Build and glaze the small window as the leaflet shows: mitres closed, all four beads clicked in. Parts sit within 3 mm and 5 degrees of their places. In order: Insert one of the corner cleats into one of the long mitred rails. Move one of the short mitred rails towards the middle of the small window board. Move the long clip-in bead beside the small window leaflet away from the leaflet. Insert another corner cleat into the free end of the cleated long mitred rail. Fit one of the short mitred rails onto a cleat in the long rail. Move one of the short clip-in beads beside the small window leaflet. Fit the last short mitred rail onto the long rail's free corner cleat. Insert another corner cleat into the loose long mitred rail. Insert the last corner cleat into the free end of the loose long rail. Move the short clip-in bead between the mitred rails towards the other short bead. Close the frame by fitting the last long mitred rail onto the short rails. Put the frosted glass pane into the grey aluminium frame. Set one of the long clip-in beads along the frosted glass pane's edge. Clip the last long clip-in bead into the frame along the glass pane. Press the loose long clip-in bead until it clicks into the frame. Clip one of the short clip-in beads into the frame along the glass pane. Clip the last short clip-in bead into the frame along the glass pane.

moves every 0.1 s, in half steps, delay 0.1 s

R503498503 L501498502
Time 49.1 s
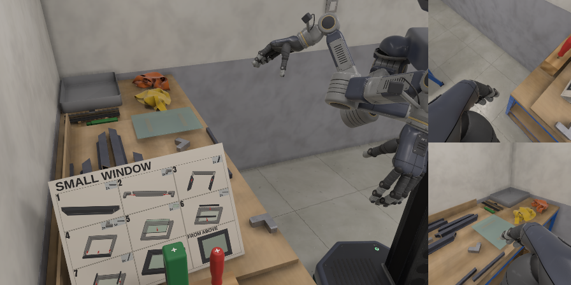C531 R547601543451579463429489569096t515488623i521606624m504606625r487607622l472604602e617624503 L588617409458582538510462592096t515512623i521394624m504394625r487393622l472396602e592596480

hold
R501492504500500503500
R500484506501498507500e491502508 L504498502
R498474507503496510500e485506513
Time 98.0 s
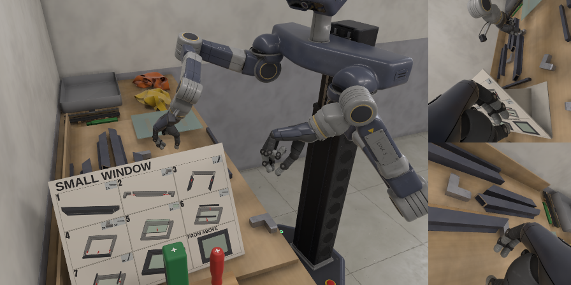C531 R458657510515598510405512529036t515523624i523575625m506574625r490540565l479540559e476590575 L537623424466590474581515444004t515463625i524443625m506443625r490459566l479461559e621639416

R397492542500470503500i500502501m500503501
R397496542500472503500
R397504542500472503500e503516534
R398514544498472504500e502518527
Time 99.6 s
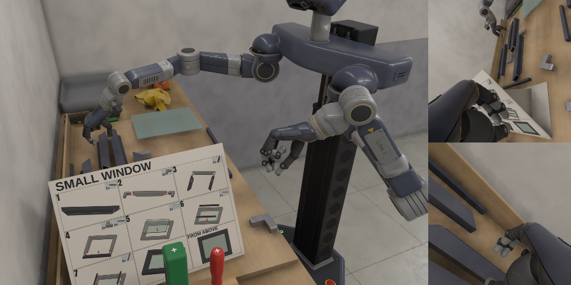C531 R392666534502599516406507468040t515519624i523574626m507575625r490540566l479539560e475608587 L537623425466590474581515444004t515463625i524443625m506443625r490459566l479461559e621639416

R502534499498500501500e498510494
R502538499
R502536499
R501530502
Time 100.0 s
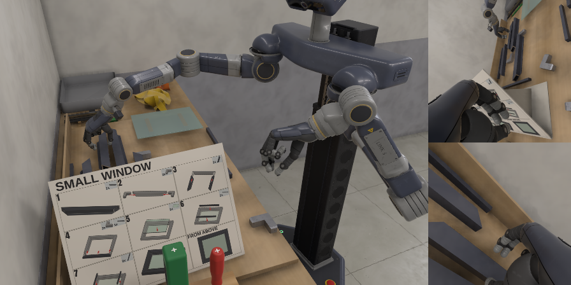C531 R392673534502599515406506468040t515519624i523574626m507575625r490540566l479539560e475611586 L537623425466590474581515444004t515463625i524443625m506443625r490459566l479461559e621639416

R501524502
R503512500
R503504500
hold
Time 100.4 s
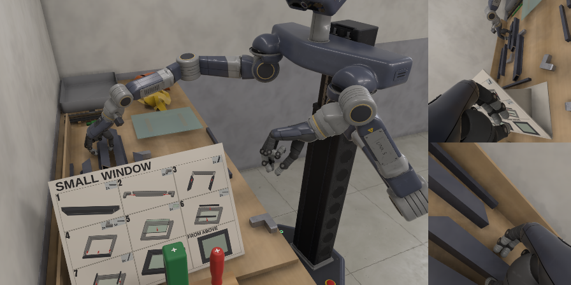C531 R392677533502599515405506468040t515520624i523574626m507575625r490540566l479539560e475613586 L537623425466590474581515444004t515463625i524443625m506443625r490459566l479461559e621639416

hold
Rt500499501
hold
hold
R503500500
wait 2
R504498502t500506500i500494500m500495500
hold
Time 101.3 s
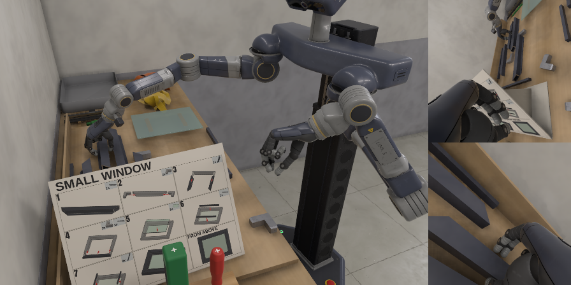C531 R392678533502599515406506468040t515519625i523574626m507575625r490540566l479539560e475613586 L537623425466590474581515444004t515463625i524443625m506443625r490459566l479461559e621639416

Rt500506500i500494500m500495500
Rt500500499i500494500m500495500
Ri500494500m500495500
Ri500499500m500495500
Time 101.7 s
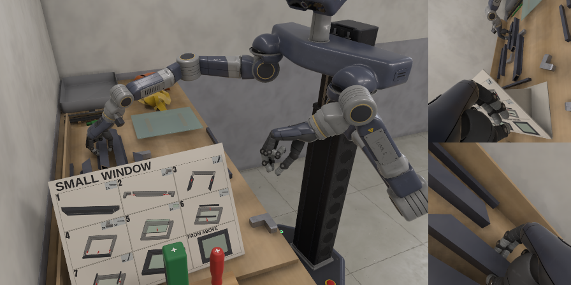C531 R392678533501599515405506468029t515523625i524567626m506568625r490540566l479539560e475613586 L537623425466590474581515444004t515463625i524443625m506443625r490459566l479461559e621639416

Rm500495500
Rm500497500
Rt501511498i499492498m500495498r500500499l500500499
Rt502523494i499486496m499491495r500500497l501500497
Rt503531490i498483494m499487493
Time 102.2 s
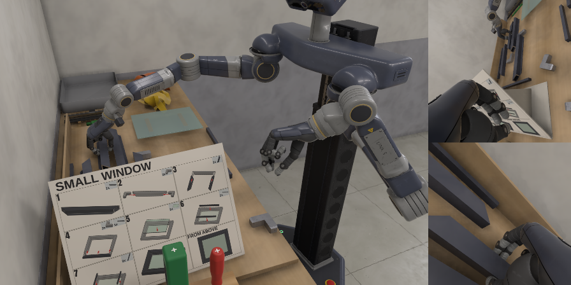C531 R392678533501599515406506468027t515522624i523565626m507564626r490540566l478539560e475613586 L537623425466590474581515444004t515463625i524443625m506443625r490459566l479461559e621639416

Ri498485495r500500497
R503486500i498485495m499487494r500500497l501500498
R503464500l500500498
R501448502r500500497l500500498
